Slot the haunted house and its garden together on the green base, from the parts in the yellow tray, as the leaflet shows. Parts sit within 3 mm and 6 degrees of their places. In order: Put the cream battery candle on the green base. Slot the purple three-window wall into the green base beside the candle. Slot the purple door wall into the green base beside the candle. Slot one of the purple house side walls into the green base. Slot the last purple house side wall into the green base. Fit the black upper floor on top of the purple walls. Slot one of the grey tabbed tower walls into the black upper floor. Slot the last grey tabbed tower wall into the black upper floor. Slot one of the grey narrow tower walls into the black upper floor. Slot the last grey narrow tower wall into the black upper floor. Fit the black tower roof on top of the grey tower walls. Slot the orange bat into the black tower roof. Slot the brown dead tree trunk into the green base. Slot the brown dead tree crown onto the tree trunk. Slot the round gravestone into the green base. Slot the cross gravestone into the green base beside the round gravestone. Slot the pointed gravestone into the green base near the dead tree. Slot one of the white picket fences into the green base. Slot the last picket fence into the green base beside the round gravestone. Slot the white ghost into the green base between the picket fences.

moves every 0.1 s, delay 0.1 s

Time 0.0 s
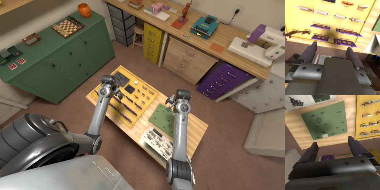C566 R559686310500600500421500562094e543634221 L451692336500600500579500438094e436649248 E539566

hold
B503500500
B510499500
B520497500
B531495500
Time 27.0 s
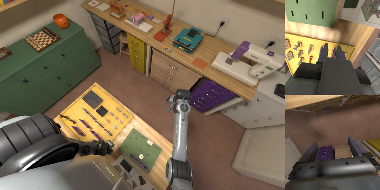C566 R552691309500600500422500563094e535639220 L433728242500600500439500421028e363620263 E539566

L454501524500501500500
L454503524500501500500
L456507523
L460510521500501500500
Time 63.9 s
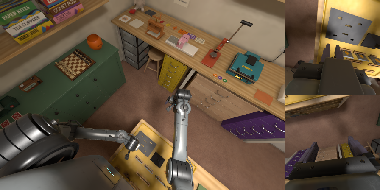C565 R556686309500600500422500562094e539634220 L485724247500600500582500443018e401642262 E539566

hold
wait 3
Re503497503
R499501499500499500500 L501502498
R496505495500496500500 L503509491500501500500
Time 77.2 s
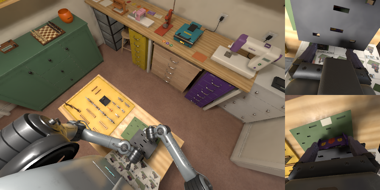C565 R515727264501600500577499436094e559640205 L489728234500600499577500436094e409646265 E539566

R492513500499495501500 L504512503501495499500
R494512499 L503511504
R496507498 L503506504
hold
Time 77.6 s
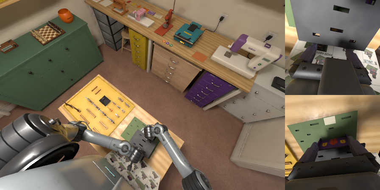C565 R512732266501600500581499442094e557639208 L489733233499600499581500442094e411647264 E539566

hold
hold
R496503498 L503502504
R496506499500499501500 L503505505501499499500
R496507499 L504505505
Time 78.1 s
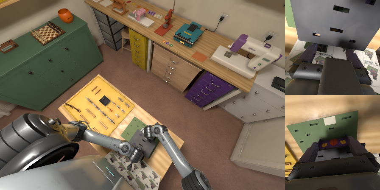C565 R512734266501600501582500442094e557639209 L489734233499600499581500442094e411647265 E539566

R496506498 L504505504
R496505497 L503505504
R496506497499500501500 L503505504
R497506497 L504504504
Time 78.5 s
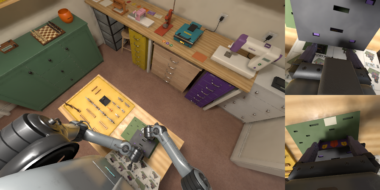C565 R512736266501600501582500443094e556639209 L489737233499600499582500443094e412647265 E539566

R497505497 L504504504
R497503497
hold
hold
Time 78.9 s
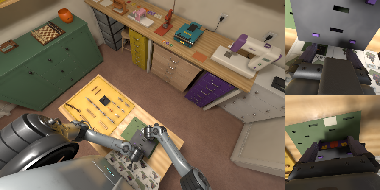C565 R512738266501600501582500443094e556639209 L489738233499600499582500442093e413647265 E539566

R499500501 L500499500
R502497504 L498496496
R506487504 L497485496
R511478499 L499473498
R525480490 L500468499
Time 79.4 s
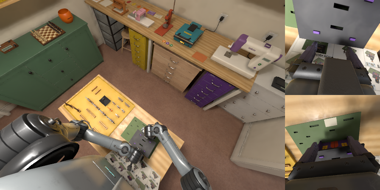C565 R513734267500600500582500443094e559638209 L489733232500600500582500443093e410646265 E539566

R540486483 L500469499
R548490480 L500481499
R546492481
R539494484
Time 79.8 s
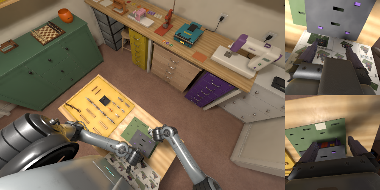C565 R530728260500600500582500443094e573635198 L489723232500600500582499443093e407646264 E539566

R531496487
R516498493
hold
hold
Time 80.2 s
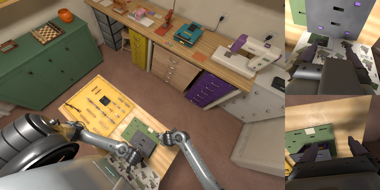C565 R541726255500600500582500443094e578633194 L489723232500600500582500443093e407646264 E539566

R500500500
hold
B500503500
B500509501
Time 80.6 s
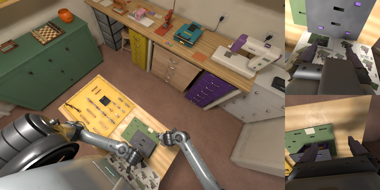C565 R541726255500600500582500443094e578633194 L489723232500600500582500443093e407646264 E539566

B500516503
B500523504
L499500501 B500528504
B500534505
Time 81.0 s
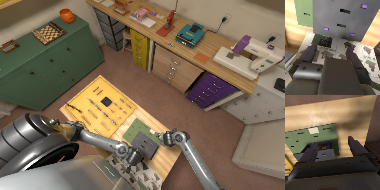C566 R541727255500600500582500442094e578634193 L488724232500600500582500442093e407646264 E539566

B500539506
B499545506
B499549507
B500554508
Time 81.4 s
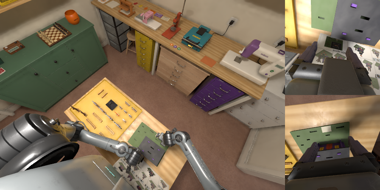C566 R535729256500600500582500443094e571636197 L483726233500600500582500443093e399649265 E539566

B500558509
B499562509
B499565510
B499567510
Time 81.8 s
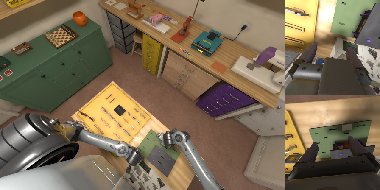C567 R537728256500600500582500443094e571635197 L484725232500600500582500443093e400647266 E539566

B500569510
B500570510
B499572511
B499572511
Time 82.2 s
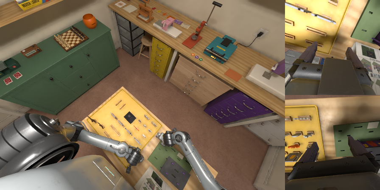C566 R535729261500600500583500444094e569636202 L482726237500600500583500444093e397649269 E539566

B499572511
B499571511
B499570510
B499568510
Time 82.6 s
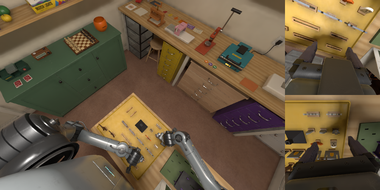C566 R536727263500600500582500443094e573635201 L483724239500600500582500443093e402647271 E539566

B499565510
B500562509
B500559509
B499555508
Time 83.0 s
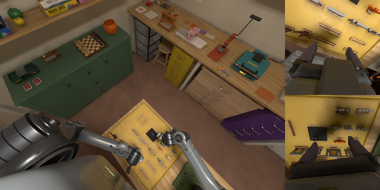C565 R538727258500600500582500443094e576634197 L486724234500600500582500443093e404646265 E539566

B499550508
B500545507
B500540506
B500535505
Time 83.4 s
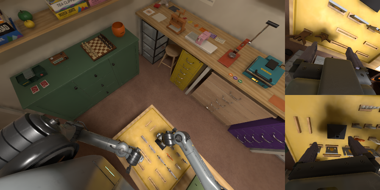C566 R540728255500600500582500443094e577635194 L487724232500600500582500443093e406647263 E539566

B500530504
B500524503
B500517503
B500510502
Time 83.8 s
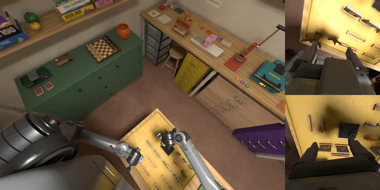C566 R541731259500600500582500443094e579638197 L489728235500600500582500443093e407650266 E539566

B500504501
hold
hold
hold
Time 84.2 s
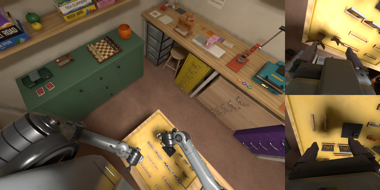C566 R542727251500600500582500443094e580634190 L490724228500600500582500443093e408646259 E539566

hold
E499500
E486501
E460502
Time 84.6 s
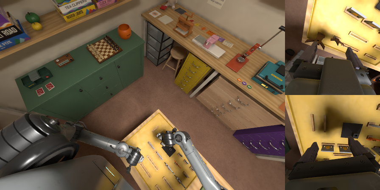C566 R542727251500600500582500443094e580634190 L490724228500600500582500443093e408647259 E538566

E427503
E396505
E372506
E360506
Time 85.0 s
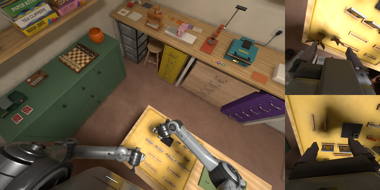C566 R534726265500600500594500466094e586634216 L489723229500600500594500466093e402646239 E520567

E362506
E377506
E403505
E437503
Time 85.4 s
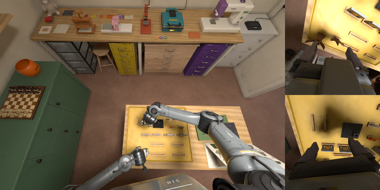C568 R512727279500600500597500525094e583634267 L496724224500600500597500525093e418647182 E486568

hold
hold
hold
hold
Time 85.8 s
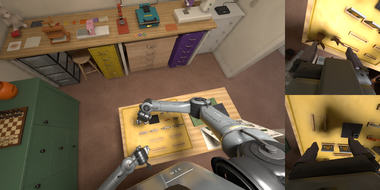C569 R498727279500600500590500544094e570634282 L494724222500600500590500544093e426646165 E477569

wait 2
R512500499500504500460 L491493500
R524501498500509500460 L480486500
R531502496500513500460 L469489500
R531502497500517500500 L458495501
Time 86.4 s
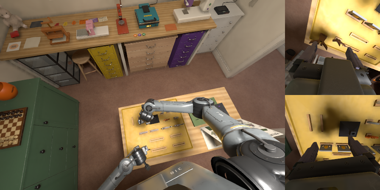C569 R505727278500600500593500536094e579634281 L488720222501600500590499545093e425644158 E477569

R530502497500519500500 L452499502
R529502497500519500460 L451502502
R528502497500518500464 L452505502
R526501498500519500500 L451506502
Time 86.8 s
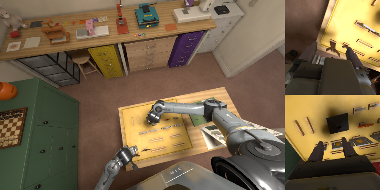C569 R518728277500600500600500509043e592632277 L467720222501600500590499544093e430640145 E477569

R524501498500519500500 L451506502e514498490
R524501498500519500500 L450506501e512500496
R524502498500518500500 L450507501e511503501
R523502498500519500500 L452507501e508505505
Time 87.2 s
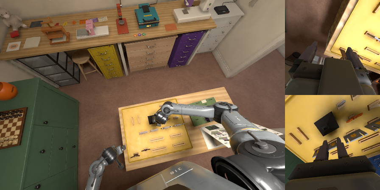C569 R529728276500600500598500480028e602630273 L445723223501600500590499545093e436640142 E477569

R523501497500519500500 L452506502e502506509
R523501498500519500500 L453506502e497505512
R523501498500518500500 L461505501e494504511
R523501498500518500500 L470504501
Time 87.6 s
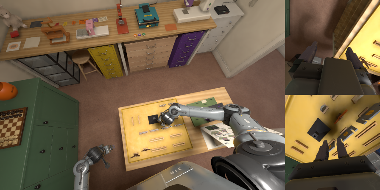C569 R539729275500600500588500452028e611626269 L425726223501600500589499545093e436642146 E477569

R523502498500519500500 L483502501
R523502498500519500500
R524502497500519500500
R525502497500519500500
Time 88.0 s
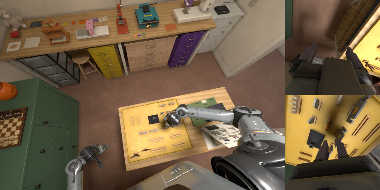C569 R550729274500600500571500429028e618622265 L419726224500600500589500545093e435642148 E477569

R526502497500518500500
R526503498500518500500
R528504498500519500500
R529505497500519500500
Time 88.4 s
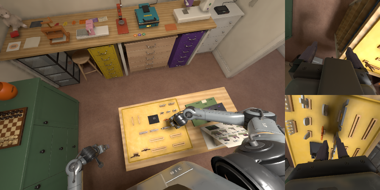C569 R561731273500600500548500412028e625616262 L419726224500600500589500545093e435642147 E477569

R531508497500518500500
R532511497500517500500
R526514498500511500500
R517515498500505500500
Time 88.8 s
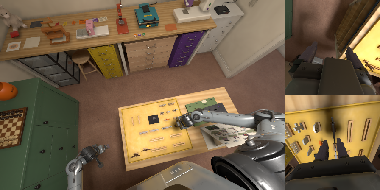C569 R575735271500600500523499403028e630612259 L419726224500600500589500545093e435642147 E477569

R508510499501502500500
hold
R501500500500500500500
R500500500
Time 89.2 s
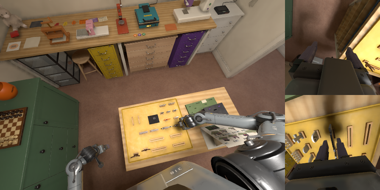C569 R578738271500600500520500402028e630613258 L419726224500600500589500545093e435642147 E477569

R499502500
R499510500
R499519501
R498521500
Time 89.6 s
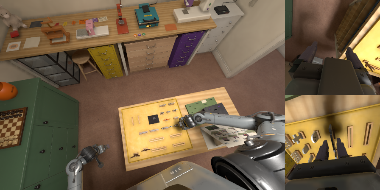C569 R578741271500600500520500402028e628616257 L419726224500600500589500545093e435642147 E477569

R499517500
R500510500
hold
hold
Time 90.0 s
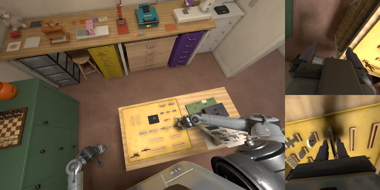C569 R577748271500600500520500402028e626619256 L419726224500600500589500545093e435642147 E477569

R501499500500500500472
hold
R500500500
hold
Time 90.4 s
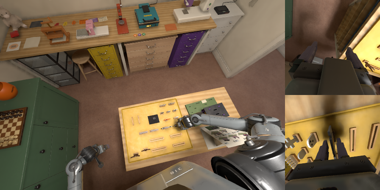C569 R578747271500600500520500402028e626619256 L419726224500600500589500545093e435642147 E477569

hold
hold
hold
hold
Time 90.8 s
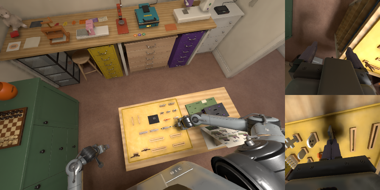C569 R577747271500600500520500402005e626619256 L419726224500600500589500545093e435642147 E477569

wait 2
R500489500
R500476500
R503464501
R508457502
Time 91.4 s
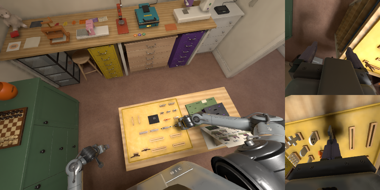C569 R578740271500600500520500402005e630612258 L419726224500600500589500545093e435642147 E477569

R517456505
R528460507
R538469510500499500500
R544477512
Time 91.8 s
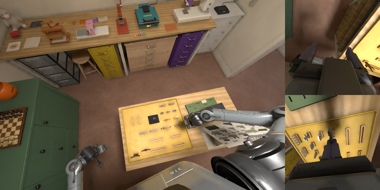C569 R585724273500600500520500402005e637598261 L419726224500600500589500545093e435642147 E477569

R547483512
R549487513500499500500
R549490513500498500500
R549492513
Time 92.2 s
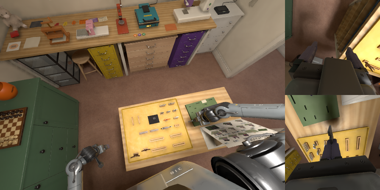C569 R605715279500600500522500402005e641580265 L419726224500600500589500545093e435642147 E477569

R550493513500499500500
R551493513500498500500
R550494513
R550495514500499500500
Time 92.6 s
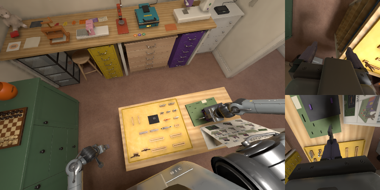C569 R630712285500600500524500403005e641569267 L419726224500600500589500545093e435642147 E477569

R550497513500499500500
R550500512
R548506512500499499500
R543512512
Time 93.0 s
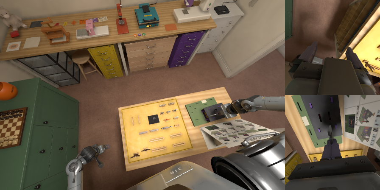C569 R652711291500600500526500403005e641572266 L419726224500600500589500545093e435642147 E477569

R531517509500499500500
R519519505
R508514502
R502508501
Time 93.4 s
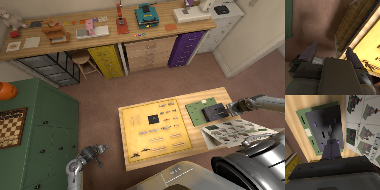C569 R664718294500600500527500404005e641583263 L419726224500600500589500545093e435642147 E477569

hold
hold
hold
R500501499
R499503499
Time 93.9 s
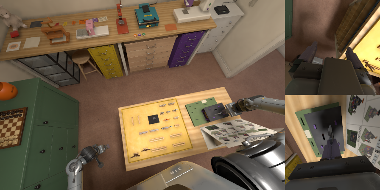C569 R664720294500600500527500404005e641584263 L419726224500600500589500545093e435642147 E477569

R499504499
R500504500
R501504500
R500504500
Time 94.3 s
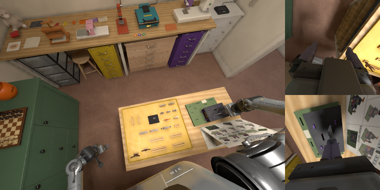C569 R664721294500600500527500404005e640586263 L419726224500600500589500545093e435642147 E477569

R499505500
R500505500
R500504500
R500504500
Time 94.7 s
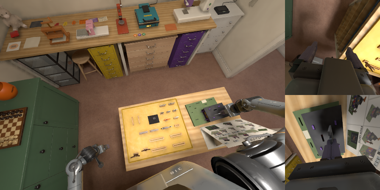C569 R664724294500600500527500404005e640588262 L419726224500600500589500545093e435642147 E477569

R500503500
hold
hold
R500501500500500500513
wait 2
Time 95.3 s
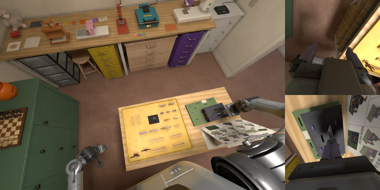C569 R664724294500600500527500404005e640589262 L419726224500600500589500545093e435642147 E477569

hold
hold
hold
R500492500500500500510
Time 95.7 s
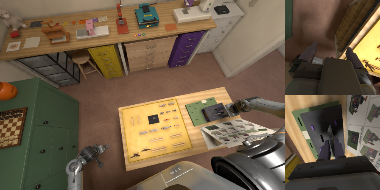C569 R664725294500600500527500404018e639590262 L419726224500600500589500545093e435642147 E477569

R500478500
R491472498
R472477493
R455488488
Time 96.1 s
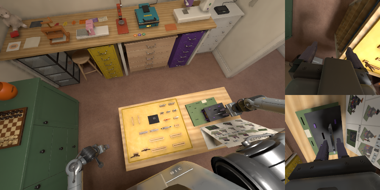C569 R661716293500600500527500404028e641576265 L419726224500600500589500545093e435642147 E477569

R449497487
R448503488500501500500
R448506488
R447509487500501501500
